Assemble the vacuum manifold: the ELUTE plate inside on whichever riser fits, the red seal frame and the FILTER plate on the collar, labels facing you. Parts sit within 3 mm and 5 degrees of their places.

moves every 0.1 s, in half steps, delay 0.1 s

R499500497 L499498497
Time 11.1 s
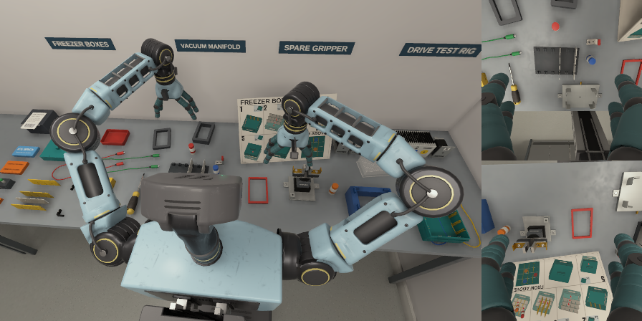C555 R530652357500600500400500509112t519434631i519566631m481566631r481434631e583605302 L436650407500600500600500491112t519566631i519434631m481434631r481566631e396609343

B503499500
B512498500
B524496500
B535494500
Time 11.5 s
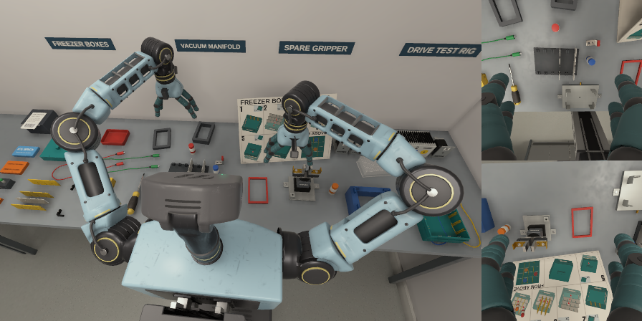C555 R530651359500600500400500509112t519434631i519566631m481566631r481434631e583605304 L437649409500600500600500491112t519566631i519434631m481434631r481566631e397609345

R503502510 L503506510 B544492500
B549491499
B551491499
B549492500
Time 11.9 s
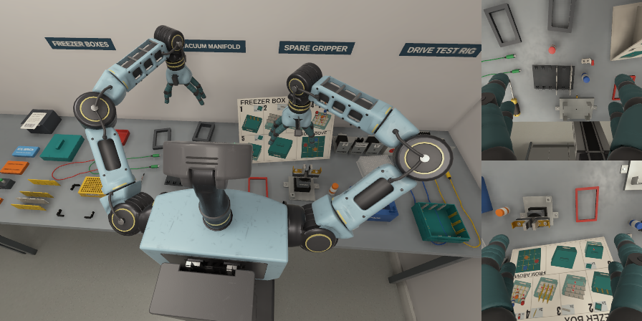C555 R536652379500600500400500509112t519434631i519566631m481566631r481434631e587605321 L442651429500600500600500491112t519566631i519434631m481434631r481566631e401609362

B544493500
B535494500
B525495500
B513497500
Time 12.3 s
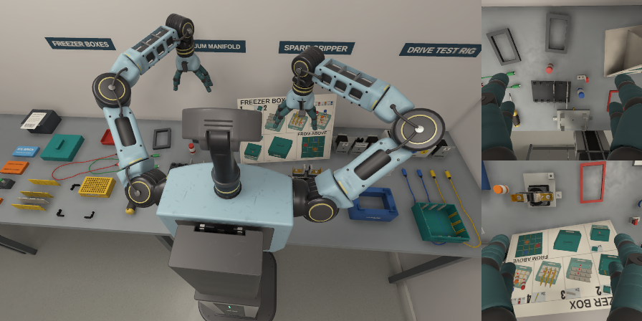C555 R540652395500600500400500509112t519434631i519566631m481566631r481434631e592605338 L447651446500600500600500491112t519566631i519434631m481434631r481566631e406608379

hold
hold
hold
hold
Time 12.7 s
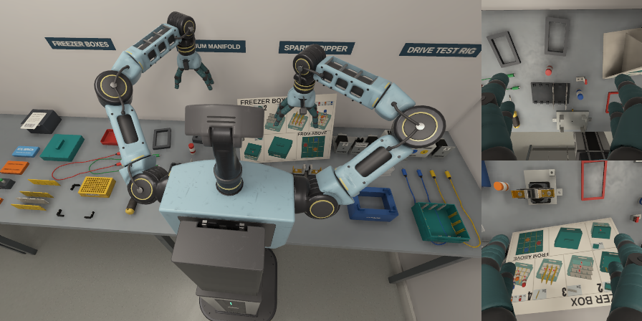C555 R541651396500600500400500509112t519434631i519566631m481566631r481434631e594605341 L447650446500600500600500491112t519566631i519434631m481434631r481566631e407608382

hold
hold
hold
hold
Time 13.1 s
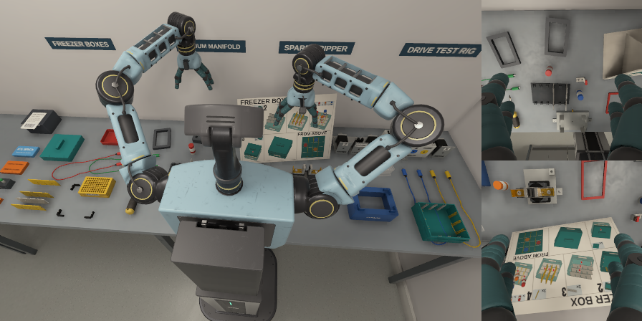C555 R541652397500600500400500509112t519434631i519566631m481566631r481434631e593605342 L447650447500600500600500491112t519566631i519434631m481434631r481566631e407609383

hold
hold
hold
hold
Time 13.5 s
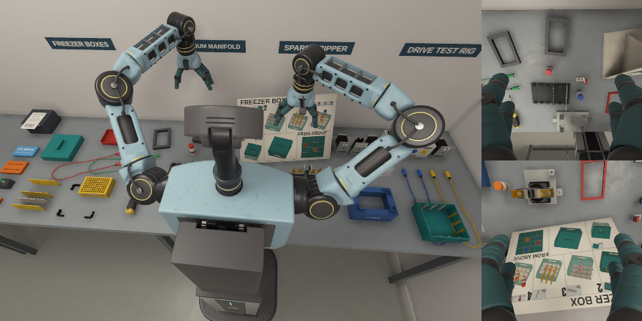C555 R541651396500600500400500509112t519434631i519566631m481566631r481434631e593605341 L447650447500600500600500491112t519566631i519434631m481434631r481566631e407609383

R503500499t500501500i500499500m500499500r500501500 L497502497t500499500i500501500m500501500r500499500
R518508498t500505500i500495500m500495500r500505500 L486514497t500495500i500505500m500505500r500495500
R539518497500504500500 L468530499
R572532500500512500500t500505500i500496500m500496500r500504500 L444556501500496500500t500495500i500505500m500505500r500495500
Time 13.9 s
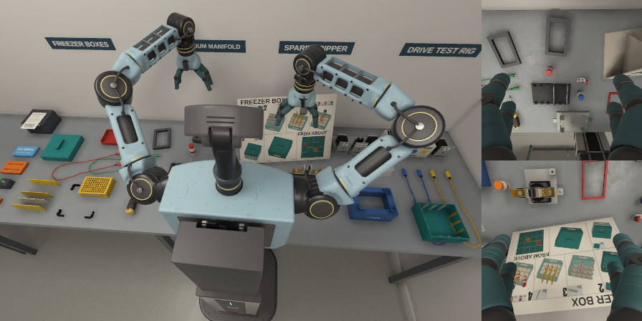C555 R542652397500600500400500509110t519437631i519563631m481563631r481437631e594605341 L446651447500600500600500491110t519563631i519437631m481437631r481564631e406609383

R599546504500522500500t500504500i500496500m500496500r500504500 L424576505500494500500t500496501i500506502m500506502r500494502
R619554505500536500500t500504500i500496500m500496500r500504500e560570464 L407594505500490500500t500488502i500519503m500519503r500481503e428550493
R632560505501548498500t500504501i500493502m500493502r500507502e561580460 L401604505500488500500t500496501i500506501m500506501r500494501e426560493
R639564503501558498500t500514502i500478503m500478503r500522503e557586461 L396608505500486500500t500492501i500513501m500513501r500487501e426570493
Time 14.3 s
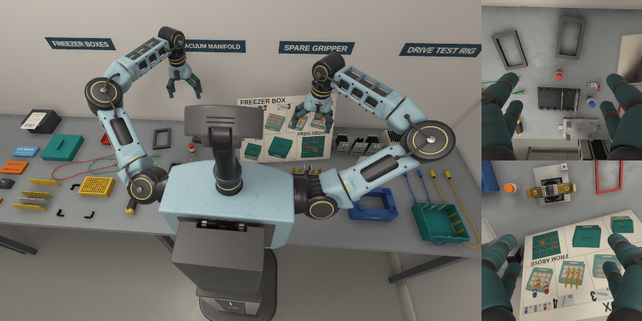C555 R558659397499600500403499522099t519443631i519558632m481558632r481442632e601612336 L434664448500600500600500494091t519554633i519448633m481448633r481552633e398613382

R641566504501564498500t500504501i500494501m500494501r500506501e548586460 L394610506500486500500t500506498i500491497m500491497r500509497
R641566504499566497500t500511501i500483501m500483501r500516501e541586464 L392610506500486500500
R641566504499566497500t500493498i500510497m500510497r500490497 L392610506502486501500i500489498m500489498e447568487
R641566504499568497500 L392610504502486501500
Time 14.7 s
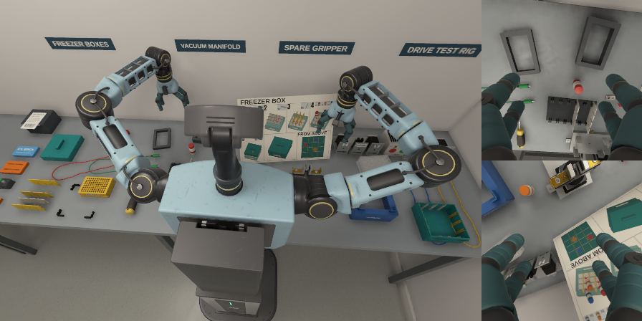C555 R580670398498600500416499554076t519452633i519544634m481544634r481456634e610627329 L417682450501600499600499502097t519558631i519444632m481444632r481556632e387624380

R641566504499568496500 L392610504502486501500
R641566504499568496500 L396612505502486501500t500501500r500501500
R643566505499568496500 L402614505501488503500e480560497
R643564505499568497500 L420618505499490502500
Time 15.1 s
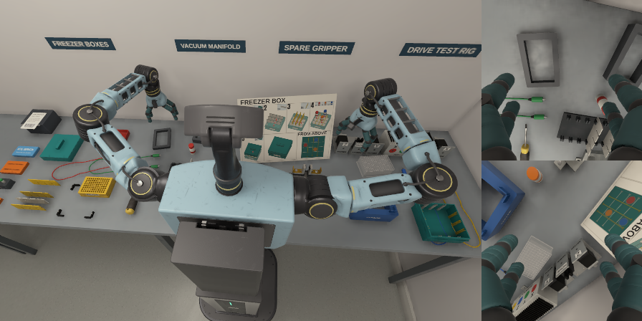C555 R603681399499600500441499581095t519444631i519555631m481555631r481445631e614640325 L400700451501600500599499510103t519559631i519440631m481440631r481559631e379634378

R641566504499566496500i500501500m500501500r500499500 L440616502
R637568503501562496500 L461598501
R627572501501556496500 L481574500
R606582502501546496500 L494544498
